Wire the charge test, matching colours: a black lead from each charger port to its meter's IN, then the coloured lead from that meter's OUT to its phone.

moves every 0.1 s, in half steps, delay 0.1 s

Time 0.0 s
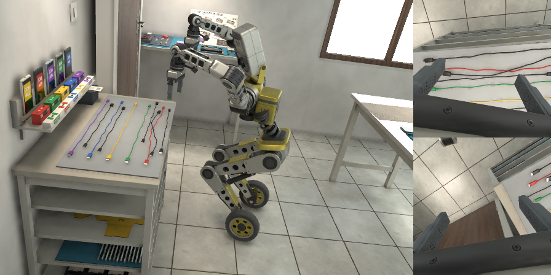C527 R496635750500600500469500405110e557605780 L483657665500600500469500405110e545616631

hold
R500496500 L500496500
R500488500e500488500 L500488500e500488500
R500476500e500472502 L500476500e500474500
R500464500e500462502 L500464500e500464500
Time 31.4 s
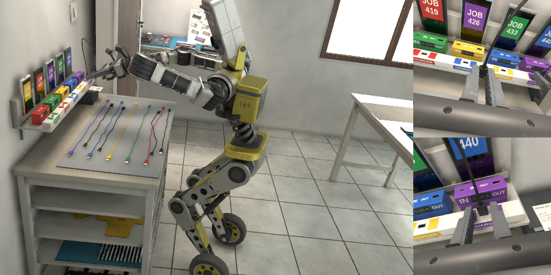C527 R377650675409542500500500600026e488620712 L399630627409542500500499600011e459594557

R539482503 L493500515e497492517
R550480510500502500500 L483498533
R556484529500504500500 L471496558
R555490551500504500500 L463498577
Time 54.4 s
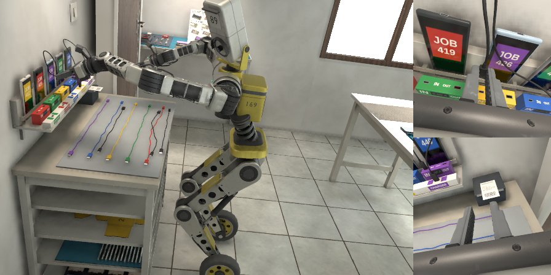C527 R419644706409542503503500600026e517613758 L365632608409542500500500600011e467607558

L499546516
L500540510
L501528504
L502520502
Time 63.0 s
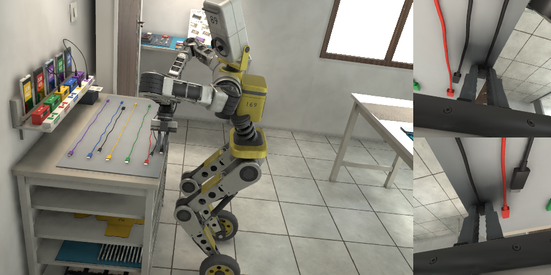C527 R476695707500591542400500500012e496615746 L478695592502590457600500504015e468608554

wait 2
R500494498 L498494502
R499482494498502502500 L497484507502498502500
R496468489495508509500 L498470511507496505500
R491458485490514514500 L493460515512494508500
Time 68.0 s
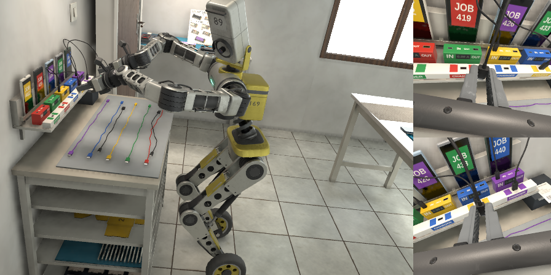C527 R398631639411542515517500599012e459605701 L393636587411543515517501598015e494610529

B500500562
B500500553
L498500502 B500500540
R500500502 B500500524
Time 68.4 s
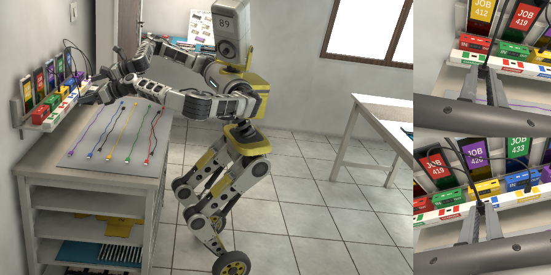C527 R399631613409542501501500600012e449605685 L403636561410543500501500600015e511610520

R499500504 L499500504 B500500509
L499500504
hold
hold
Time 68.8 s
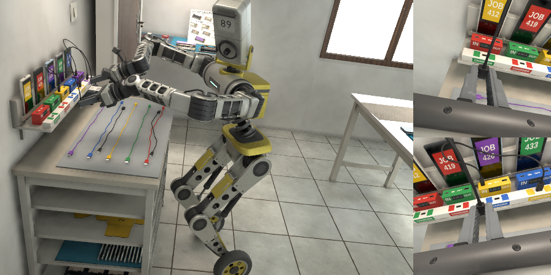C527 R399631611409542499499500600012e448605684 L403636560410543499499501600015e513610520

hold
L486500500
L467500499
R500500498 L441500498
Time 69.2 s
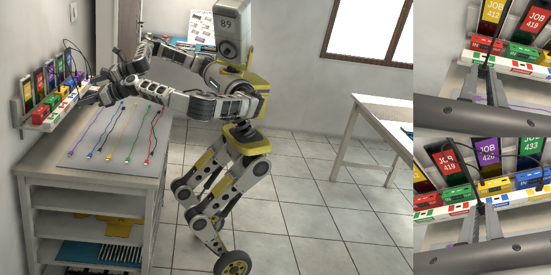C527 R399631611409542499499500600012e448605684 L400636560410544499499501600015e511610522

R499500496 L422500495
R499500496 L414500496500500502500
L416500496
R502500498 L435498497
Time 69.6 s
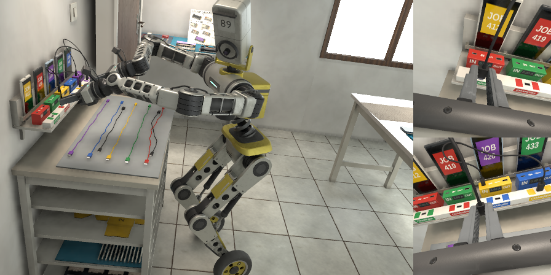C527 R399631610409542499499500600012e448605683 L384637559410543499499500600015e502611531

L457498497500500502500
L480498499
hold
hold
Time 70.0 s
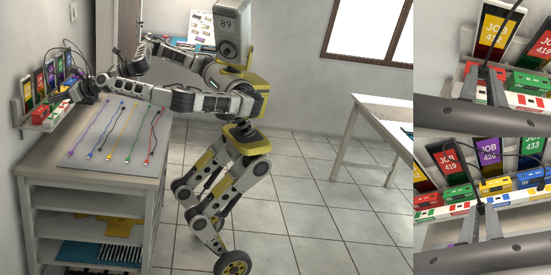C527 R399631610409542499499500600012e448605683 L376636558409543499499500600015e496613540

hold
hold
hold
hold
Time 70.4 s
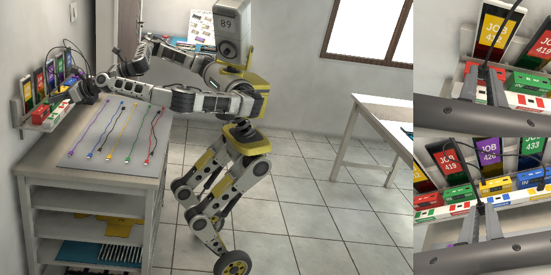C527 R399631610409542499499500600012e448605683 L376636558409542499499500600015e496613540

hold
L499512504
L500526512500498500500e497504505
L499538518e497510507
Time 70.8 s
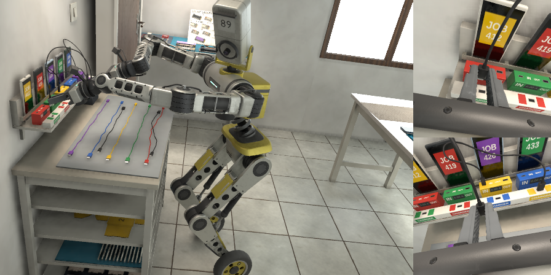C527 R399631610409542499499500600012e448605683 L376639559410543499498500600015e495614541

L499540518500498502500e495514507
L500536510e496520503
L500526502e498514500
L502520500
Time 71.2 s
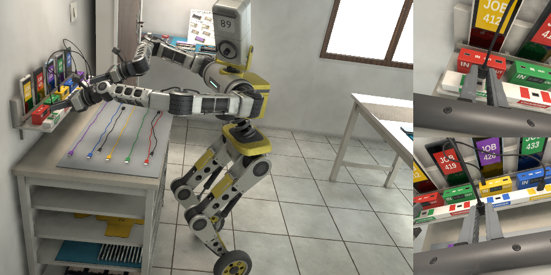C527 R399631610409542499499500600012e448605683 L376646562409542498498500600015e495617542

L500518500
L500518500
L502520500500500498500
L504526499
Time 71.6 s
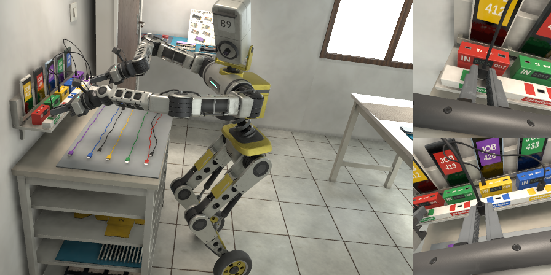C527 R399631610409542499499500600012e448605683 L376650562409541498498500600015e495619542

L504532499501500494500
L506538499501500492500
L506540499
hold
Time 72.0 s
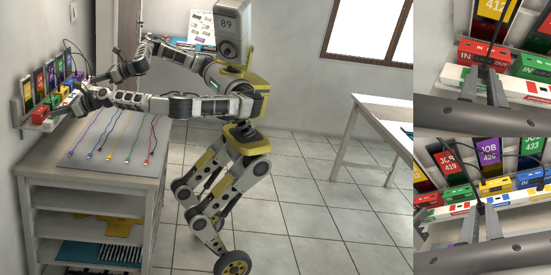C527 R399631610409542499499500600012e448605683 L376651562408540498498500600015e494621541

L506538499
L504528499
L504516499501498492500
L502506498499498496500
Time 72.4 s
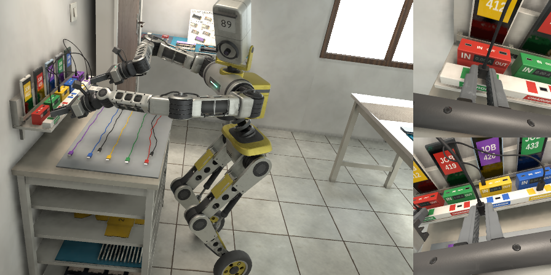C527 R399631610409542499499500600012e448605683 L376651562409541498498500600015e494621541

L502500498
L502498498500500498500
hold
hold
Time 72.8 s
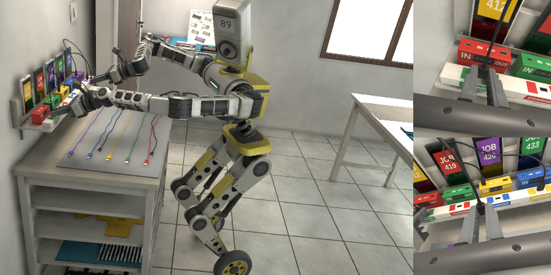C527 R399631610409542499499500600012e448605683 L376651562409542498498500600015e494620542

L502498498500500500511
hold
hold
hold
L504498501
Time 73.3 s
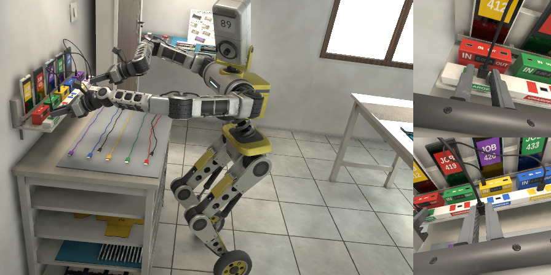C527 R399631610409542499499500600012e448605683 L376651562409542498498500600026e495620541

L513494502
R497500494 L526488500
R489498486 L542480499
R477498470 L553480489500498500500
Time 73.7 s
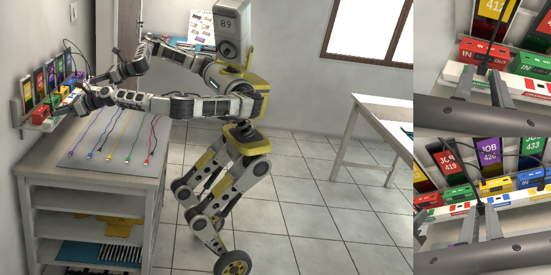C527 R399631610409542499499500600012e448605682 L379650562409542498498500600026e497619538

R461496450 L559486476500496500500e542482446
R448496434 L564494459500494498500
R441496429 L568498444500494498500
R434498434 L573502439500492500500
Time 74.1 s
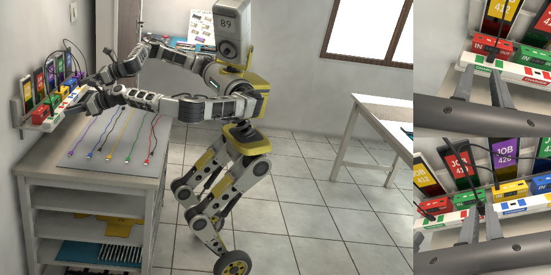C527 R389630598410543499499500600012e449606667 L394646555409542494494500600026e509616522

R424500448 L579500442500492500500
R421502465 L584500445500494498500e576496446
R423504477 L584500447500492498500e579494452
R439504486 L584500447500492500500e580500458
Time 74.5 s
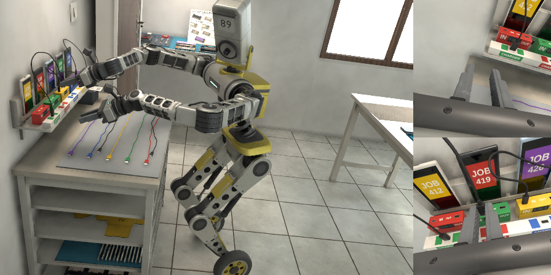C527 R372631587410543500499500600012e452611652 L412646543410542489488500599026e525616510

R464502494 L584500447502492500500e583500463
R486500498 L586498447500492498500
L585500449500494498500
R498500500 L583500449500494500500
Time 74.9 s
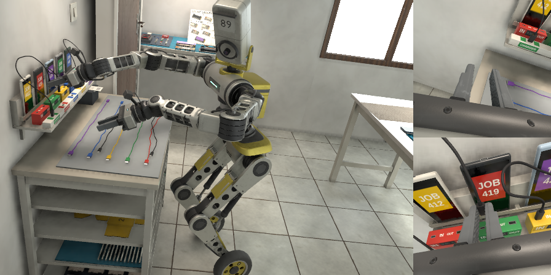C527 R366631586409542499499500600012e454612648 L429645533411542485483500599026e540616505

L579498450500492500500
L566498458500494498500
L546500470500496498500
L526500483
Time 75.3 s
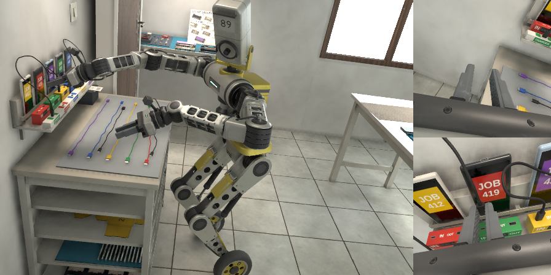C527 R365631586409542499499500600012e454612648 L447645522412542480478500598026e562619501

hold
hold
L500502500
hold
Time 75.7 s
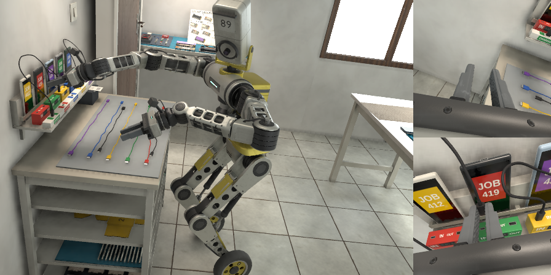C527 R365631586409542499499500600012e454612648 L449645520412542480478500597026e563619501

hold
hold
hold
R500502500
R499512494
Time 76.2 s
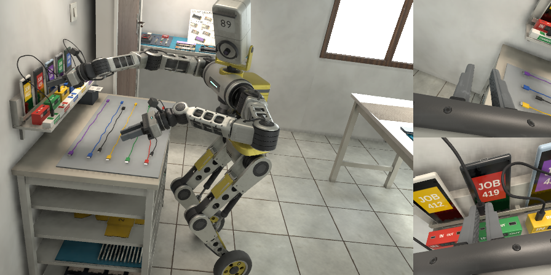C527 R365631586409542499499500600012e454612648 L449645520412542480478500597026e563619501

R500526488500502502500
R499536484
R499542484
R501536492
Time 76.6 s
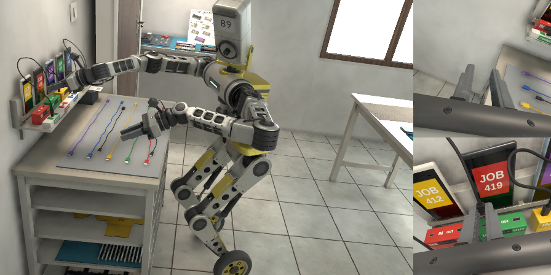C527 R365637584409542500500500600012e456616643 L449645520412543480478500597026e563619501

R502528498
R500520500
R500516500
R500518500500500498500
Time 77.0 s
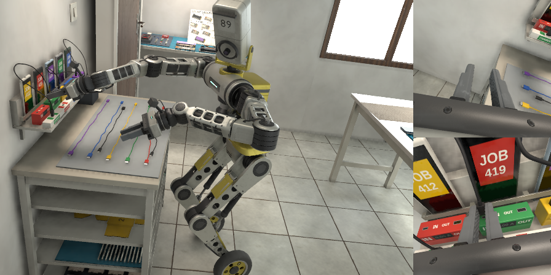C527 R365643583409542500500500600012e456618643 L449645520412542480478500597026e563619501

R500522500
R502528500499500496500
R502536500501500494500
R504544499500500490500
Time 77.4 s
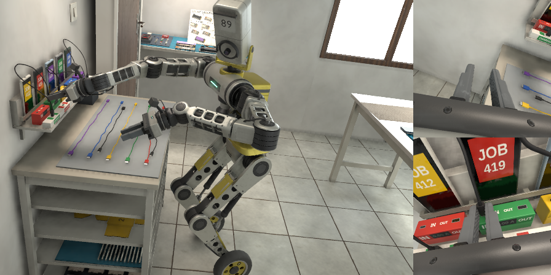C527 R365645583408540500500500600012e455620643 L450645520412542480478500597026e563619501

R504544499
hold
R504540499
R504530499500500490500
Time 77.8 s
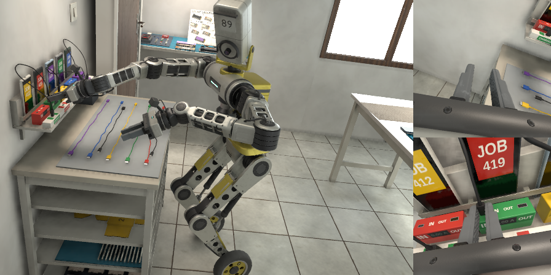C527 R365645583408540500500500600011e455620643 L450645520412542480478500597026e563619501

R502518500501500492500
R500510500501500494500
R500502500
hold
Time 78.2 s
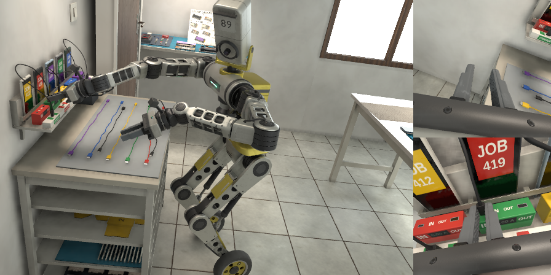C527 R365645583409541500500500600011e455620643 L449645520412542480478500597026e563619501

hold
R500500500500500500500
hold
R500500500500500500511
hold
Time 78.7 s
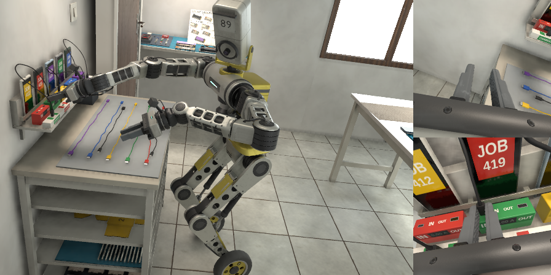C527 R365645583409542500500500600011e455620643 L449645520412542480478500597026e563619501

hold
R500500500
R502500500
R510496500 L497504507498502498500
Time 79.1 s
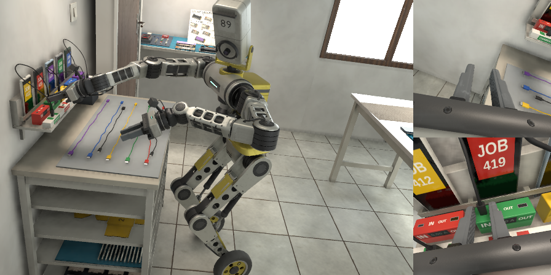C527 R365645583409542500500500600022e455620643 L449645520412542480478500597026e563619501

R520490501 L492508514493506493500
R536484500502498498500 L488512522488512488500
R555480501505496495500 L483518531485518484500e468484501
R569484500510490490500 L480520538481520481500e458480503
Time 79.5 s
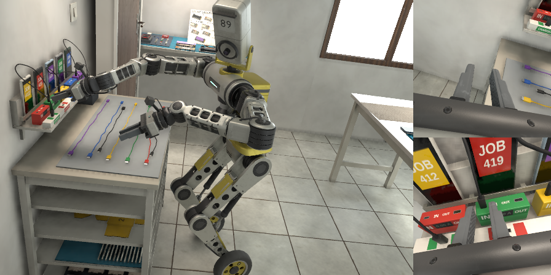C527 R372643583410543499498499600022e453617647 L447647524413547483485508598026e560619501

R579494499515484483503 L480520538480520479497e452478506
R583502500521482478500 L480522538480520479500
R584508506523480478500 L482522538480520479500
R571516522523478478500 L482524538480520479500
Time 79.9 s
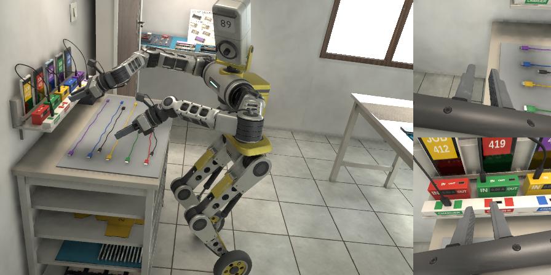C527 R392642583417556494483486598025e450610658 L442652533420559488505526596023e548613503

R552522544522478476500e489480555 L480522538480522479500
R533526563522478476500e488488571 L480522538481522481500
R521530578522478476500e489496579 L480522538481520481500
R514534585522478476500e492504585 L482522538478520479500
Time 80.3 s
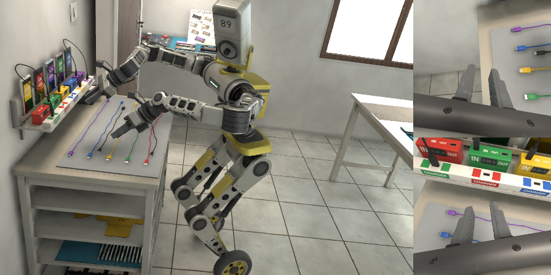C527 R400647596429570492464474590025e448608673 L438657542429570491525538589023e536609507

R515532587523478478500e497502578 L482520538478522479500
R515532587523478478500e501506575 L482520536480520479500
R514530585522480476500e506504570 L482522536480520479500
R515532587522480476500e509504567 L482522536481520481500
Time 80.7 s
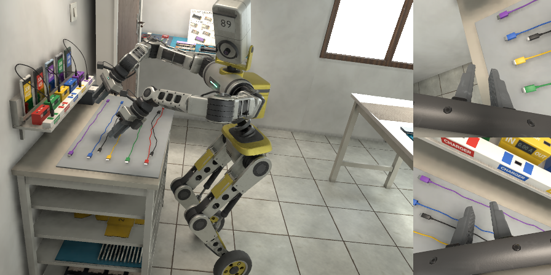C527 R403653613442581493447468579025e447609686 L434661549438578490543545578023e527606511

R515530587523478478500e511510565 L482522536481520481500
R515530587523478478500e512512559 L482520536480522479500
R515530587523480478500e516506556 L482522536480522479500
R515530587523480478500 L482522536481520481500
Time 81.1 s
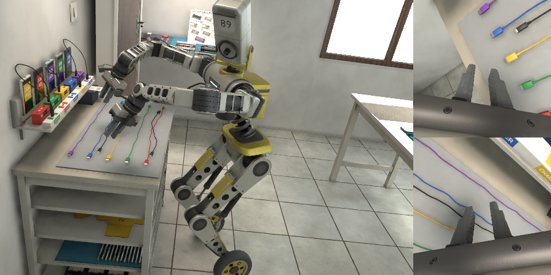C527 R407661635459591501428467561025e451611703 L430667558450586486564547560023e512603522

R515528589523478478500 L481520534481520481500
R515528589523478478500 L481520534478520479500
R515528589523478478500 L481520534478520479500
R515528589522478476500 L481520534480520479500
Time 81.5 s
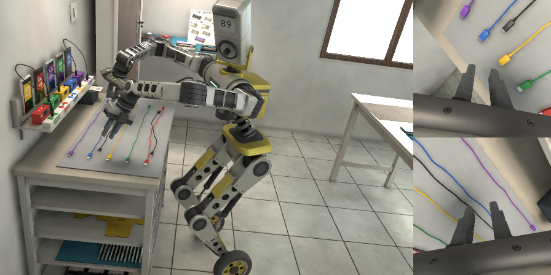C527 R410667654474596511414472542025e455613714 L425671566461590479580544541023e502604534

R513528589523480478500 L483520533481522481500
R513528587523480478500 L485524529481522481500
R515528587523478478500 L486528525480520479500
R512534583523478478500 L488534522480520479500
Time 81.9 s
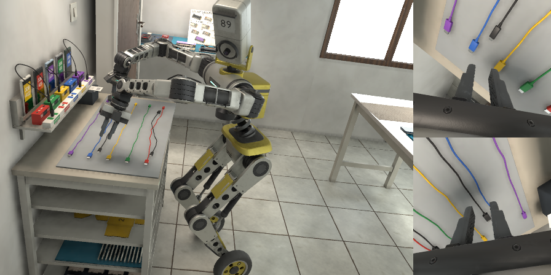C527 R413673674488596524404482523025e459615721 L422677572472591471591535521023e494607547

R512542579523480478500 L489536520481520481500
R512548571521480478500 L489538518481520483500
R511550563519480481500 L491534516481520483500
R506540548516486487500e503504504 L494524511485514486500
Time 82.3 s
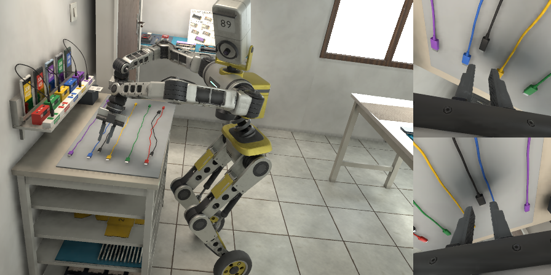C527 R416684690498593538400496505025e461619725 L420685576480590461597523502023e488614560

R505524530511492492500 L495514507492508491500
R502510512 L499508504495504497500
R500504502500498498500 L500502502498502500500
R500500500 L500500500
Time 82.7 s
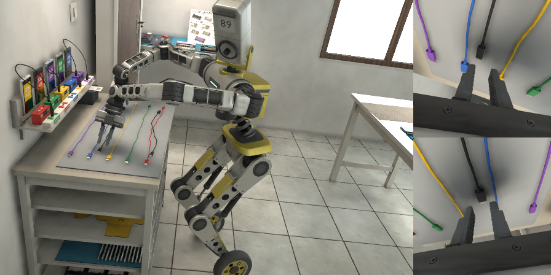C527 R417687694500591542400500501025e461619725 L419687577482589458598519497023e487616564

R500498500500500500500
R500500500
R500508500 L494506503500498500500
R500518500 L491514506
R500526500 L487524508500498500500
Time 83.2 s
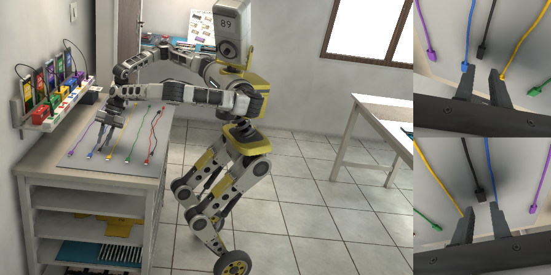C527 R417688694500591542400500501025e461620724 L418688578482589458598519498023e487618565

R500528500500498500500 L485528509500498500500
R500524500 L489526508500498500500
R500518500 L494520503
R500510500 L498512500
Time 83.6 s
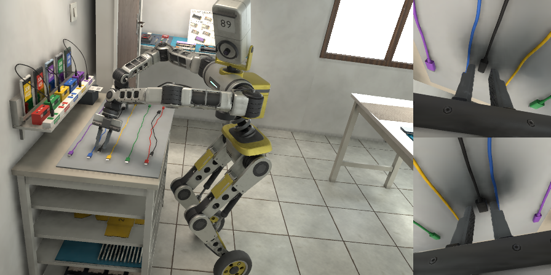C527 R417693694500591542400500500025e460621724 L416693579483589458598519500023e486623570

R500504500 L500506500
R500502500
hold
R500502500500500500475 L500504500502500500488
hold
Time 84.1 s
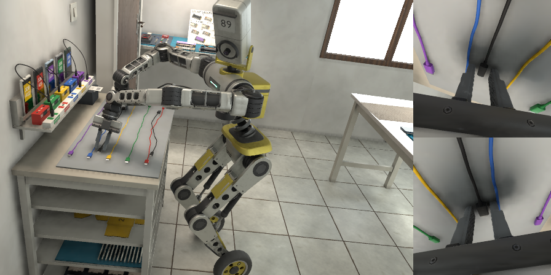C527 R417695694500591542400500500025e460622724 L416694579483589457598519500023e486624570

L500504500500500500500
hold
hold
L500504500499508496500
